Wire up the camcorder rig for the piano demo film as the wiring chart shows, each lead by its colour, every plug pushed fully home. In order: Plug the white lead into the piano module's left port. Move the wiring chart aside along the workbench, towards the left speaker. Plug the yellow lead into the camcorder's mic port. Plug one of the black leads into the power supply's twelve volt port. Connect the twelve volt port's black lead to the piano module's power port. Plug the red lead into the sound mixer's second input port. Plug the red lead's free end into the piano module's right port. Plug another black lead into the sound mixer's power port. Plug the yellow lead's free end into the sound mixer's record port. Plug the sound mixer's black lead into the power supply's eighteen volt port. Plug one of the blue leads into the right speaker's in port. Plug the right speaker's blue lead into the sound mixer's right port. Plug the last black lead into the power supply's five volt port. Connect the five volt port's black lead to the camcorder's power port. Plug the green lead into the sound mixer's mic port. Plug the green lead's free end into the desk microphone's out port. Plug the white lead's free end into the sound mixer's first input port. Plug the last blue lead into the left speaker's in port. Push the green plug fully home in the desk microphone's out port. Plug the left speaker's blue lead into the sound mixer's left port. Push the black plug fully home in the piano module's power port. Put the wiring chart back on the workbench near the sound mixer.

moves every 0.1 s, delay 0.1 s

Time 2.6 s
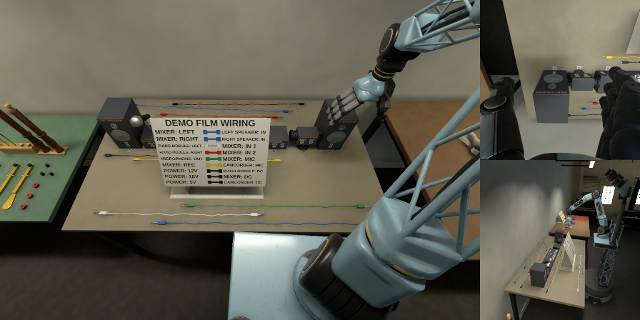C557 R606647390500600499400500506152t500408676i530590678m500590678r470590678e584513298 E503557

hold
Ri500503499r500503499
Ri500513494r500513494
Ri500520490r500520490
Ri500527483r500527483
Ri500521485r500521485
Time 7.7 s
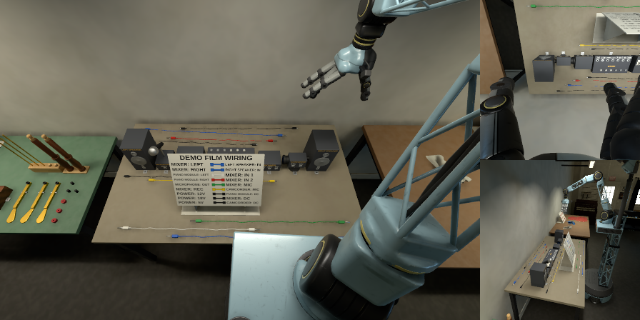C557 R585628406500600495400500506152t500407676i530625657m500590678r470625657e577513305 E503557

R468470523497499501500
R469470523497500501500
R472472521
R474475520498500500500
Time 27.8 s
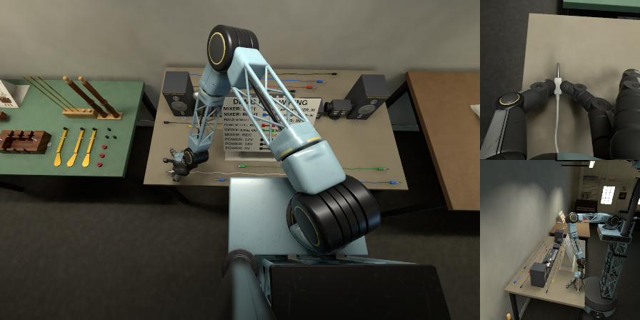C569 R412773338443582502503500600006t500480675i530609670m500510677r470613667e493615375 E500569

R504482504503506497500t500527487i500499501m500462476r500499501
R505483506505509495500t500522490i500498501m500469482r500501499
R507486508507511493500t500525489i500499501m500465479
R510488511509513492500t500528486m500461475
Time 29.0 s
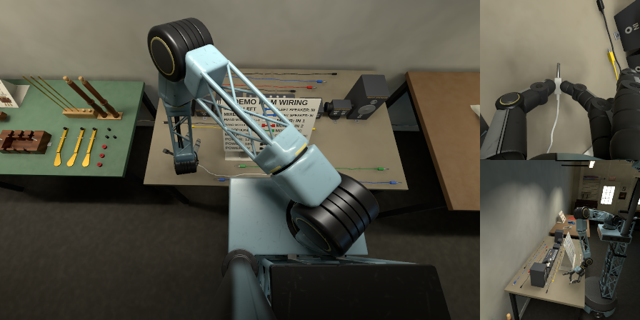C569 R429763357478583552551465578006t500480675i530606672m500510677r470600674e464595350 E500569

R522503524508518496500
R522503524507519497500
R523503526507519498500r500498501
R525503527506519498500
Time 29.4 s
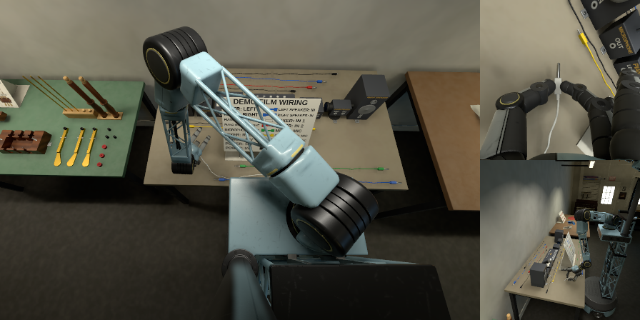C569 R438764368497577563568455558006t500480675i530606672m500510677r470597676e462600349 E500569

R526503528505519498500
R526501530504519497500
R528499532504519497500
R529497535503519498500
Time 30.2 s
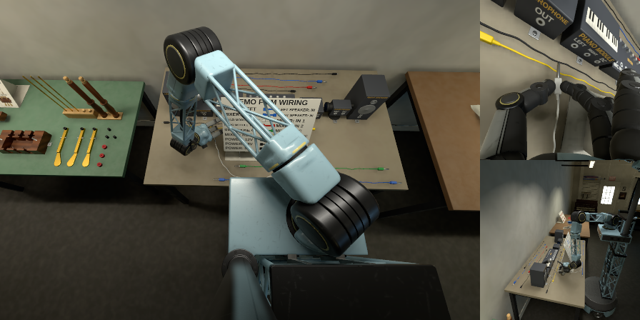C569 R463764396538569561583446510006t500480675i530606672m500510677r470595676e472607360 E500569

R512509522501510497500t500519492i500499500m500473485r500497501
R508509515501506498500t500514495m500481491r500495502
R503507508501503499500i500502499r500498501
R501504503t500514495r500501500
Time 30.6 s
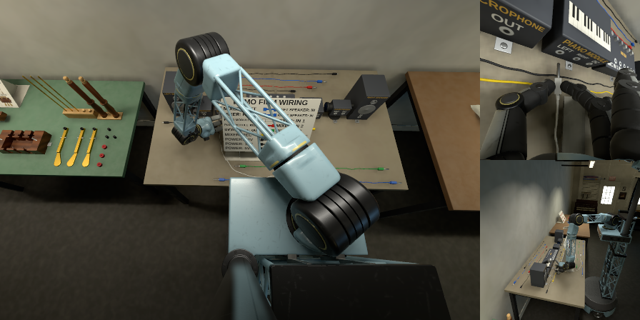C569 R468767405548567556582443499007t500480675i530601674m500510677r470592677e474612363 E500569

R500501501
hold
Ri500503498r500501499
hold
R500500501
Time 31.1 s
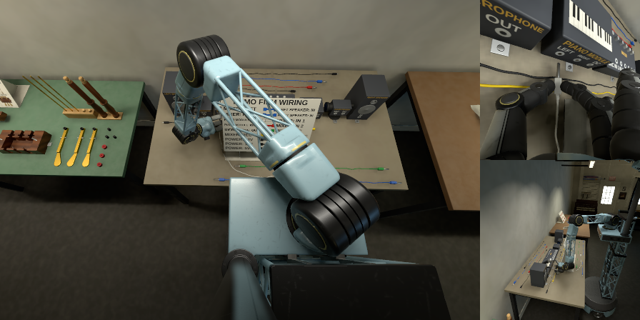C569 R468769406548567556582443498008t500479676i530605672m500510677r470593677e474614363 E500569

R501500504501501500500
R501500507
R501500509501501500500
R501500510501501500500
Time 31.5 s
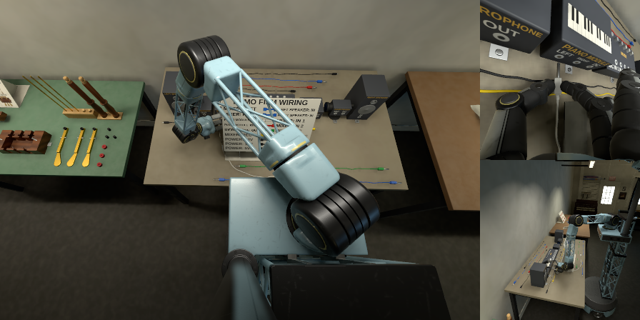C569 R468769409549566557582443496008t500479676i530605672m500510677r470594676e475615363 E500569

R501500510
R501500508
R500500506
R500499503
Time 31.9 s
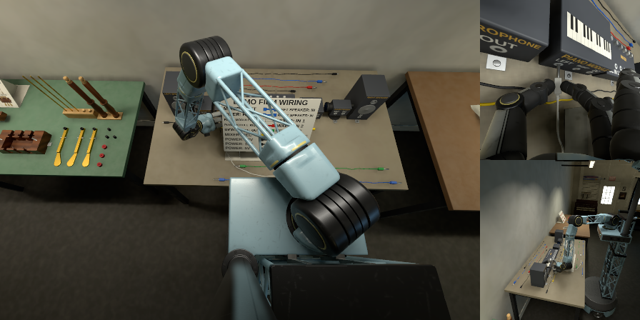C569 R468769412550566557582442495008t500479676i530605672m500510677r470594676e476616364 E500569

R500499501
hold
hold
R501500503
R501500506
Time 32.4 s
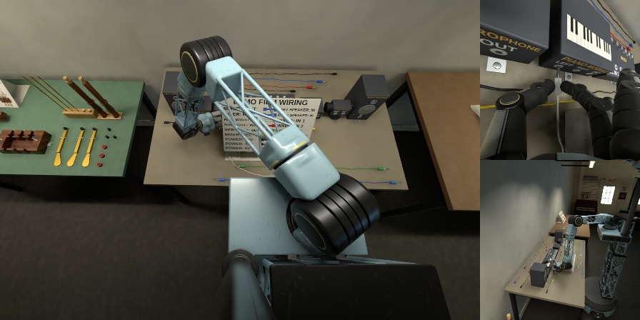C569 R468769412549566557582443496008t500479676i530605672m500510677r470594676e476616364 E500569

R501500508
R501500511t500516494m500479490r500501500
R501500514t500519492m500474486
R501500514t500522491m500470484
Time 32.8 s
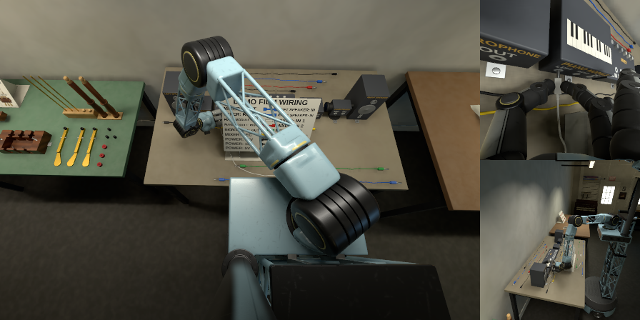C569 R469769416550566556582442496007t500480676i530605672m500510677r470595676e477616365 E500569

R501500514t500524489m500466480
R501500513t500527487m500463477
R501500509t500530485m500459474
Rm500460474
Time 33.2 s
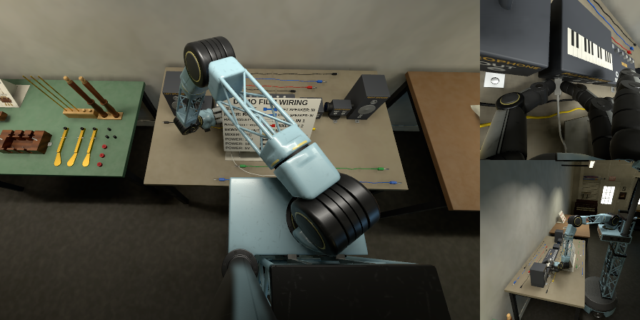C569 R468769419550566556582442496006t500480675i530605672m500510676r470595676e478617366 E500569

hold
hold
R501500503
R500500501t500522490m500468482
Rt500508497i500501500m500488495
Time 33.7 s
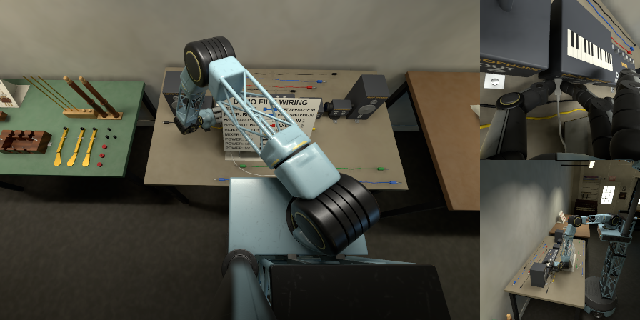C569 R468769419549566556582443496006t500481675i530605672m500510676r470595676e478617366 E500569

Rt500499500m500499500
Rm500501500
R501501501i500500501
Rt500499500i500498502
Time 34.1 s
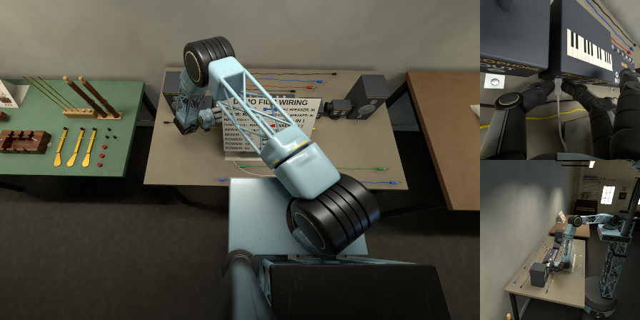C569 R468769419549566557582443496010t500479675i530606672m500512677r470595676e478617366 E500569

Rt500497500i500499501m500502500
hold
Rm500502499
Rt500498500
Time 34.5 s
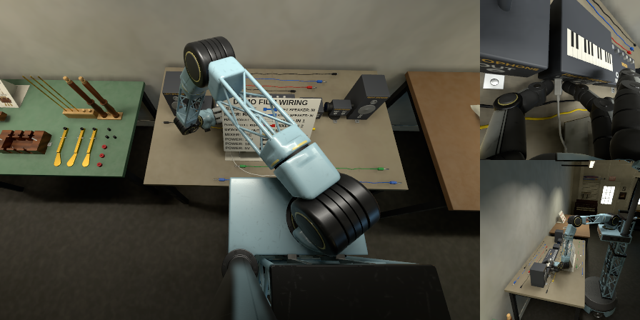C569 R469769419549566557582443496014t500477675i530604673m500514677r470595676e478617366 E500569

R500499500m500500499
R498497497m500499500
R497494493t500496500i500505497m500503501r500505497
R494491486500499498500t500493500i500512492m500510501r500517491
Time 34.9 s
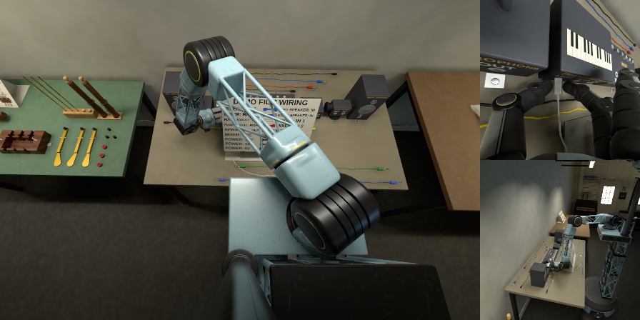C569 R468768418549566557582443496016t500475675i530604673m500514676r470595676e478617365 E500569

R491488480498499496500t500491500i500510493m500514501r500522487
R487486472496498493500t500490500i500513490m500515501r500517489
R485486466494497490500r500511491
R483488460492496488500t500497500i500507495r500508493
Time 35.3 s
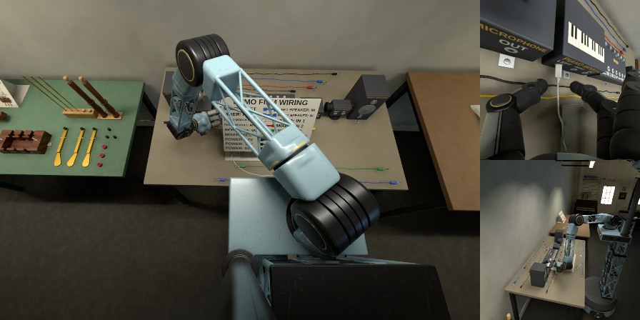C569 R463762406553564555576435502043t500464675i530616664m500531678r470618663e472612361 E500569

R482489457489495487500i500505496r500506495
R481489454486495488500t500501500i500505495r500504497
R481488454485496490500i500505495e488495489
R483485457484496491500i500504496
